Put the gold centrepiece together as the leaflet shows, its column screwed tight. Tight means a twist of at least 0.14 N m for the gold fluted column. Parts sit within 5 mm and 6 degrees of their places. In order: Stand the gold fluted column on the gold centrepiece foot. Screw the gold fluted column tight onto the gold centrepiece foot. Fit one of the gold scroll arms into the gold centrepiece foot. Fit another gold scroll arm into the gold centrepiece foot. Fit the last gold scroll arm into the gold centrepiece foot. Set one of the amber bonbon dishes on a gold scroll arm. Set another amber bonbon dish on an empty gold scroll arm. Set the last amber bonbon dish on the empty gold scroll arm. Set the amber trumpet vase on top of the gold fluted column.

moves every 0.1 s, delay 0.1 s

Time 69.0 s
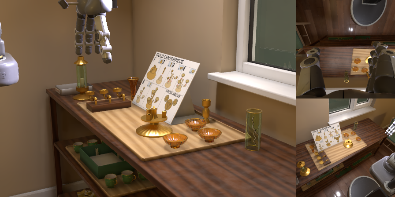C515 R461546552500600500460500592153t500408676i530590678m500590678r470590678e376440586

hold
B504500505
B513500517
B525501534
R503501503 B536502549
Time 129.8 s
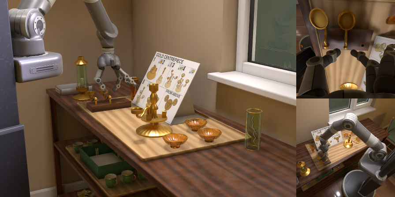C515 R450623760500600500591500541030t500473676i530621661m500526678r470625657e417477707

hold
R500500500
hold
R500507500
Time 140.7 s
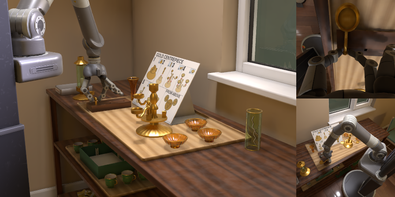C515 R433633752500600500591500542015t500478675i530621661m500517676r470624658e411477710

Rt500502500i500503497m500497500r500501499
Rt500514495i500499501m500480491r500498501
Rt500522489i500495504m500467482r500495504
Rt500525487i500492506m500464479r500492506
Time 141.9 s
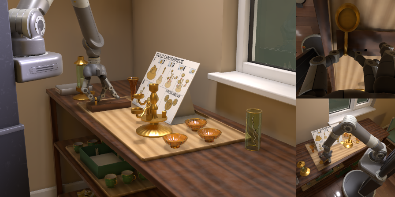C515 R433632752500600500591500542009t500482674i530603672m500515676r470603673e411476709

R502470497500501500500i500495502
R506471495500503500500i500495502
R517473488500507500500
R529475480500513500500
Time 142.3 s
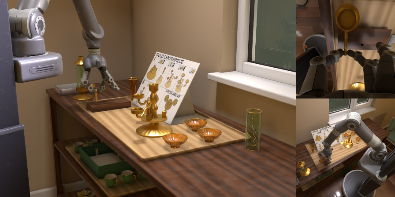C515 R435621751500600500592500540009t500482674i530597675m500515676r470604673e409469704

R537477477501517500500
R540479477501519500500
R542481477501521500500
R542482477501522500500
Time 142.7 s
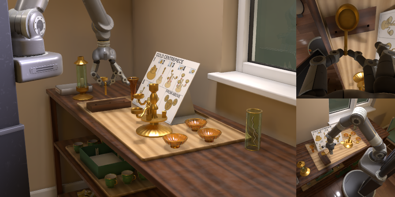C515 R449611742501600501599499517009t500482674i530595676m500515676r470604673e413462695

R543482476500523500500
R544483476500523500500
R543484477501524499500
R543485476501525499500
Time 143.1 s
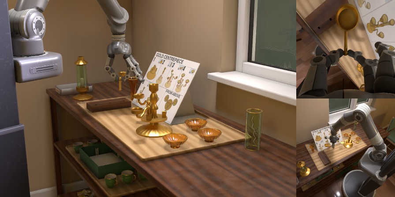C515 R471602730501600502597499477009t500482674i530595676m500515676r470604673e418459688

R543486474501526499500
R543487473501526499500
R542488472500525499500
R541490471500525499500
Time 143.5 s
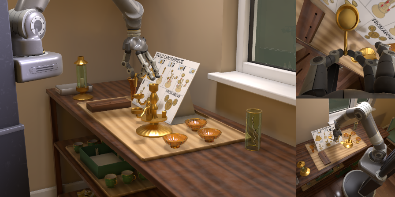C515 R487597720503600503584499445009t500482674i530595676m500515676r470604673e422459686

R540492469501525498500
R539494466500525498500
R536497464500525499500
R533501462500524499500
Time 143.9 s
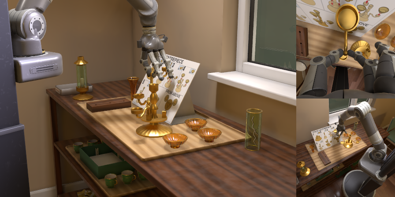C515 R505593706505600502557498418009t500482674i530595676m500515676r470604673e428461685

R527506458500522498500
R521510455500521498500
R511517454500520498500
R502522456500519498500
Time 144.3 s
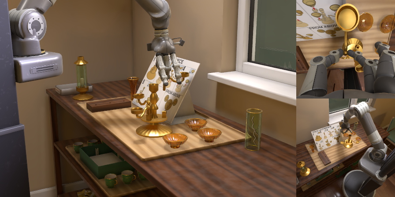C515 R518596685507600499521498402009t500482674i530595676m500515676r470604673e437465683

R494524464500516499500
R491523473500512499500
R493519485499507499500
R496513495
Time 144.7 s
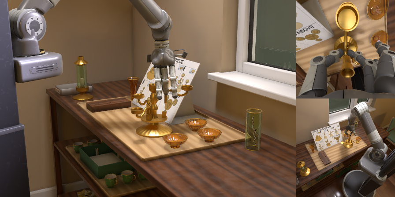C515 R515607670508600498499498400009t500482674i530595676m500515676r470605673e441468682

R498506499
R500501500500500500500
R500500500
hold
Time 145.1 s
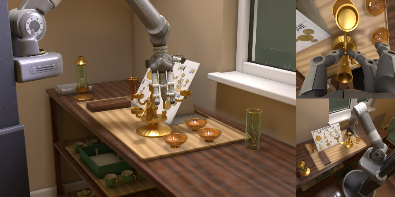C515 R515609670508600497498497400009t500482674i530594676m500515676r470605673e442469682

hold
hold
R499503501499501499500
R499506502498501499500
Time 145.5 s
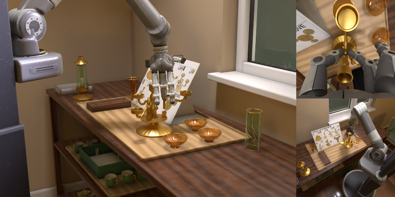C515 R515610670508600497497497400009t500482674i530594676m500515676r470605672e442469683

R499508502
R500509500
R501510499
R500512500
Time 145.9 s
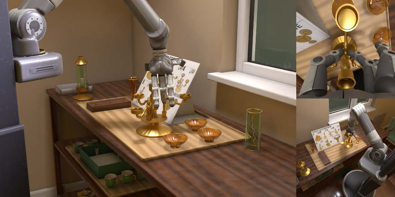C515 R515614670508600495497496400009t500482674i530594676m500515677r470605672e443471685

R499513500
R500511500
hold
R500501500
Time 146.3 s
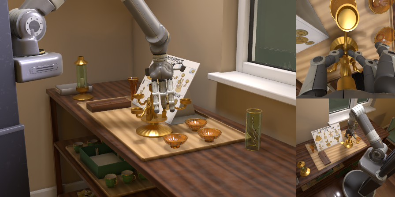C515 R515619670508600495497496400009t500482674i530594676m500515677r470605672e446475685

R499500500
hold
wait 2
R500500500t500512495m500480491r500502499
Rt500500499m500499500r500501500
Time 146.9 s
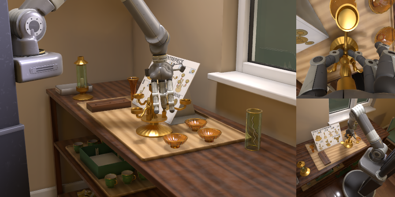C515 R515619670509600495497496400010t500482674i530594676m500515677r470605672e446475685

Rt500498500m500501500
R500500500t500497500m500502500
Rt500497500m500503500
Rt500494500i500509496m500507500r500506496
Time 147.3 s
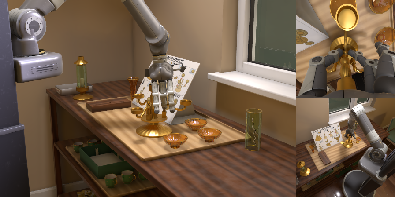C515 R515619670509600495497496400015t500479675i530594676m500517677r470605673e446475685

Rt500494501i500517491m500508501r500512491
Ri500517491r500510493
R500499500t500497501i500516489r500514490
R499490500i500515489r500512490
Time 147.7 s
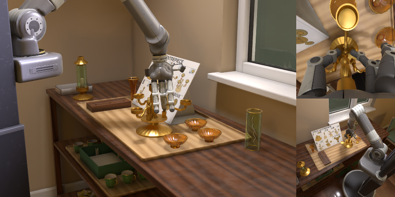C515 R515619670509600495497496400028t500474675i530610668m500525678r470611668e446475685

R499480499t500495500i500512491m500504500r500507494
R503476490501500501500t500487500i500508494m500513500r500507494
R510479478501499502500t500479500m500520500
R514487465501498502500t500474500i500501499m500526500
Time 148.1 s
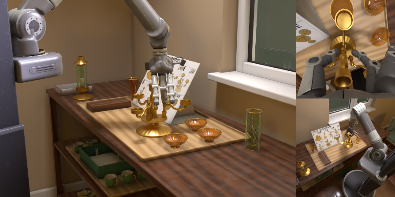C515 R516610666508600496498496400049t500464676i530624658m500535678r470623658e444470681

R514496456501497503500t500471500m500528500
R512505454501497503500t500477500m500522500
R509514454501497503500
R506521456501498503500t500492500
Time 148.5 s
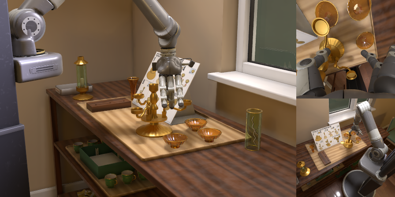C515 R521612646503600498502498400104t500436676i530624657m500563678r470624657e454472670

R505525458502498502500
R504527460501498502500
R504528464501498501500
R503524475
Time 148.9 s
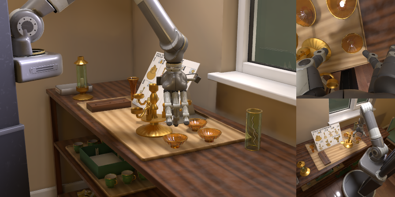C515 R523622630500600500505500400108t500433676i530624657m500565678r470624657e463477661

R502518484500500500500
R501510493
hold
hold
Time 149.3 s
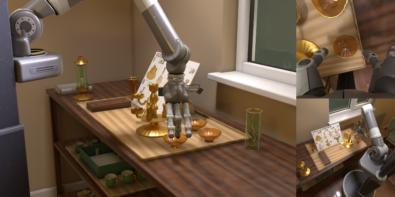C515 R524629624499600501506501400109t500433676i530624657m500565678r470624657e469483654

hold
hold
R500510501
R499520501499500499500t500503500m500497500
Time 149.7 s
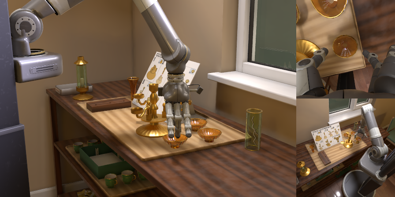C515 R524629624500600500506500400109t500433676i530624657m500565678r470624657e468483655

R499524500t500505500i500499501m500496500r500499501
R499520500t500503500i500500499m500498500r500500499
R500511500t500502500i500499500m500498500r500499500
Rt500505500i500496503m500493500r500496503
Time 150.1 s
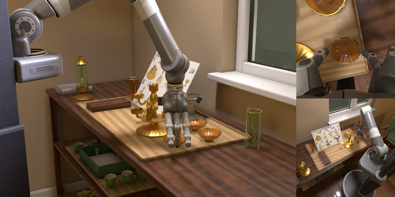C515 R523639624500600499506499400103t500436676i530623658m500562678r470623658e472490654

Rt500499500i500501499m500498500r500501499
Rt500503500i500499502m500494500r500499502
Rt500504500i500503498m500495500r500503498
Rt500511500
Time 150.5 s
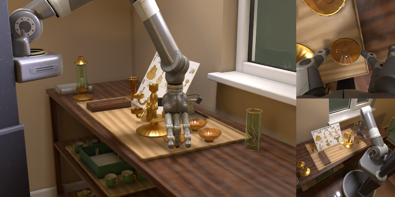C515 R523638624501600499506499400096t500438676i530623658m500557678r470623658e472490654

Rm500495500
Rt500497500m500500499
Rt500497500i500499501m500494500r500499501
Rt500501500i500495504m500488500r500495504
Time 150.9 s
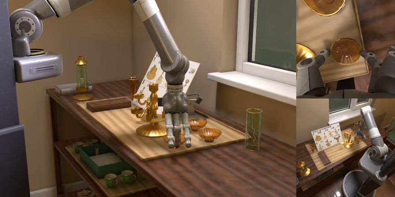C515 R523638624501600499506499400090t500442676i530625657m500555678r470625657e472490654

Rt500504500i500491508m500490500r500491508
Rt500508499m500491499
Ri500492506r500492506
Ri500492506r500492506
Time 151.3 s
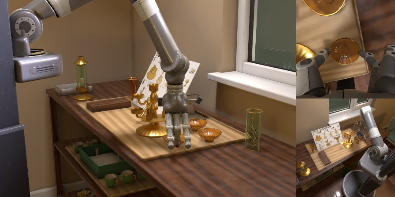C515 R523638624501600499506499400087t500441676i530617664m500551678r470617664e472490654

Rt500507500i500492506m500491500r500492506
Ri500492505r500492505
R500498500
R498489501i500498501m500490499r500498501
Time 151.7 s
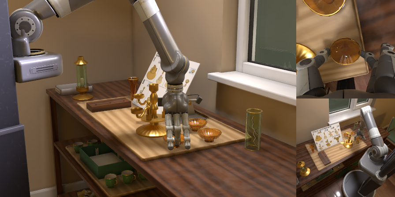C515 R523638624501600499506499400087t500442676i530606671m500552678r470606671e472489654

R496478502500498500500i500496502r500496502
R489468506500489500500i500495503r500495503
R482462509500479500500
R478457510500472499500
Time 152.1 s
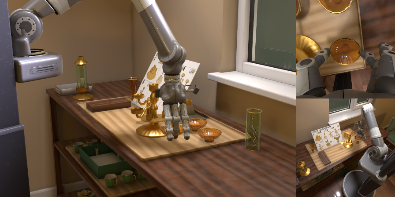C515 R519625627501600500522499402087t500442676i530602674m500552678r470602674e465477654

R477455511501467499500
R474457513501464500500
R470462514500462500500
R464469517501463500500
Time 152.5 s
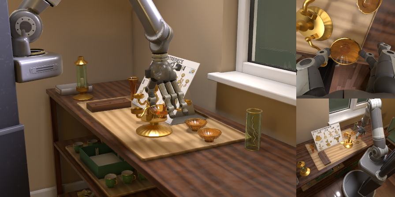C515 R509609632504600501563499423087t500442676i530601674m500552678r470601674e452463651

R460476518501465500500
R460485517501471501500
R464494516500477501500
R476503512500486501500
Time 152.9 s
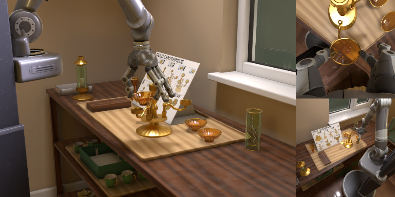C515 R492600639503600504592498462087t500442676i530601674m500552678r470601674e436450646

R489508506501494501500
R497506501501498501500
hold
R499500500
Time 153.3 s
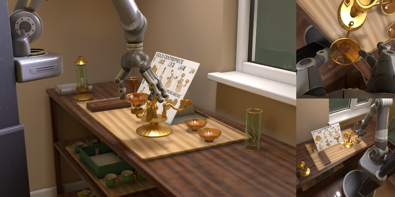C515 R488602642503600504596499471087t500442676i530601674m500552678r470600674e434449645

hold
hold
hold
R500503500
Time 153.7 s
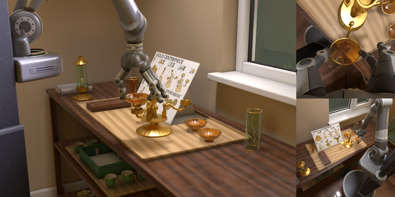C515 R488602642502600504596499471087t500442676i530601674m500552678r470600674e434449645

R500507499
R500509499
R500508500
R500508501
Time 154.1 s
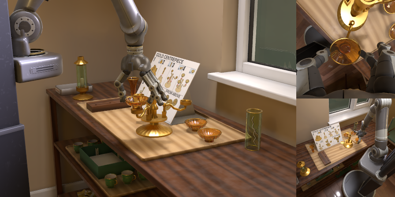C515 R488606641502600504596499471087t500442676i530601674m500552678r470600674e437451645

R500508501
hold
hold
R500500500
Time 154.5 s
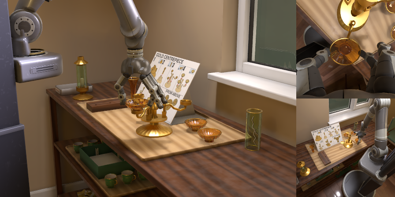C515 R488608642502600504596499471086t500442676i530601674m500551678r470600674e439452645

hold
hold
Rt500504500m500494500
R500501500t500501500m500499500
Rt500499500m500501500
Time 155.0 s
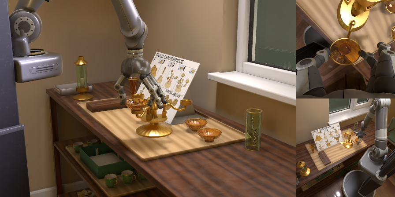C515 R488608642502600504596499471086t500442676i530601674m500551678r470600674e439452645

Rt500497500m500502500
Rt500496500m500503500
Rt500494500i500503498m500507500r500503498
Rt500487500i500513492m500515500r500513492
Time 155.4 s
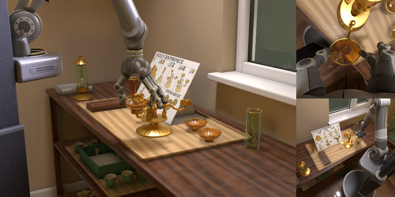C515 R488608642502600504596499471091t500440676i530601674m500554678r470600674e439452645

Rt500491500i500514491r500514491
Ri500514490r500514490
Ri500511492r500511492
Ri500510492r500510491
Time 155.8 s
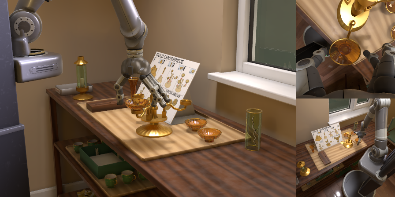C515 R488608642502600504596499471114t500430676i530614666m500567678r470613666e439452645

Ri500508494r500508494
hold
Ri500502498
hold
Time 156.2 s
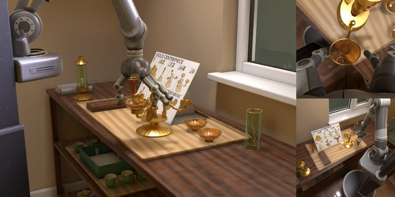C515 R488608642502600504596499471116t500430676i530623659m500568678r470624657e439452645

Ri500502498
R500497500i500503497
R500487500
R504479502500498500500t500501500i500503498m500498500
R515479508501493501500t500504501i500501499m500493501r500498502
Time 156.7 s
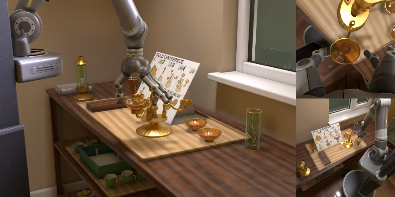C515 R488606642502600504596499471116t500430676i530622659m500568678r470624657e437451645

R529484514501486501500t500501500i500502498m500499500r500500499
R540491518501477500500t500504501i500499500m500495501r500499501
R546497520501471500500t500499500i500501499m500501500r500501499
R548502520501468500500t500502500i500499500m500495500r500502498
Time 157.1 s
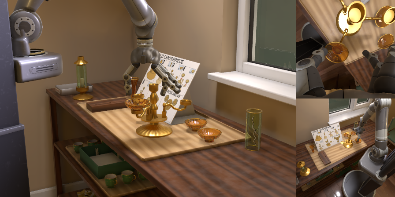C515 R499598647501600506600500492110t500431676i530623658m500565678r470622659e438451645

R548506520502466500500t500499499i500502499m500501499
R548511520502464500500t500501500r500503497
R546515520502463500500m500503500r500504496
R544520521501463500500t500501500
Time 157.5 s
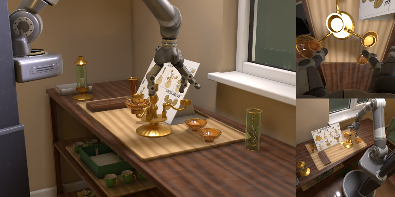C515 R523602657495600507587501550109t500432676i530625657m500564678r470621660e457466644

R542524521501463500500
R540528520501464500500i500501499r500503497
R537531519501467500500
R532535519501470500500
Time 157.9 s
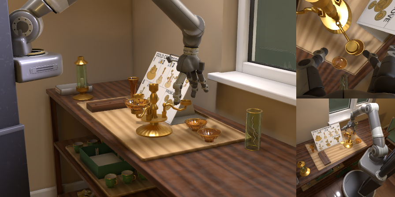C515 R539611665490599505552501585109t500433676i530624658m500565678r470621660e469482645

R525536517501474500500
R514531512501482500500r500503497
R506522506500489499500
R502510502
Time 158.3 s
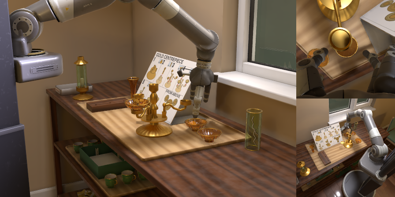C515 R550626671487599502516500599109t500433676i530623658m500565678r470620661e479503648

Rr500503497
hold
Rr500503497
R499503499r500503497
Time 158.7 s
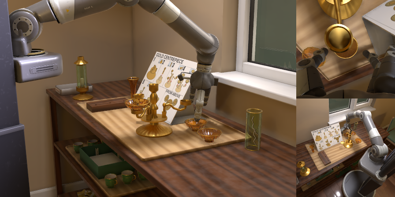C515 R550629672488599501512500599109t500433676i530623658m500565678r470618663e479505649

R498512500501500500500r500503497
R497521500t500501500r500507494
R497523500t500503500i500500499m500494500r500507494
R498518501i500501498m500496500r500508493
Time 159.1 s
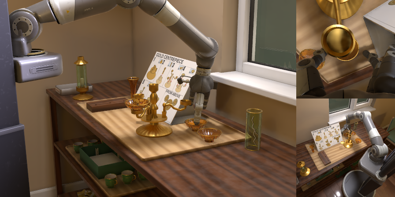C515 R549634672488599502512500599109t500433676i530623658m500565678r470617664e480508649

R498509501i500501499m500495500r500504496
Rt500499500i500504496m500499500r500504497
Rt500500499m500497500
Rt500499500m500499500
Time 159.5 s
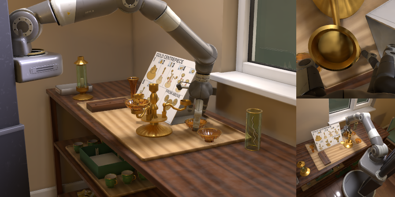C515 R549638672488599502512500599102t500435676i530620661m500560678r470621660e481511649

Rt500508500m500491500
Rt500513500m500495500
Rm500495500
Rm500495500
